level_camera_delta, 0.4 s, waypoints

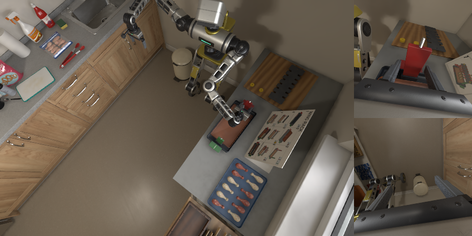R -378 998 943, 0 100 0, -81 0 58, 110. L 401 1192 483, 59 42 69, 76 0 -65, 62. Base. Camera 1281, -9 94 32, 100 9 0

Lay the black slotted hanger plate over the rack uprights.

R500501500 L496495496500500500499 B500500500
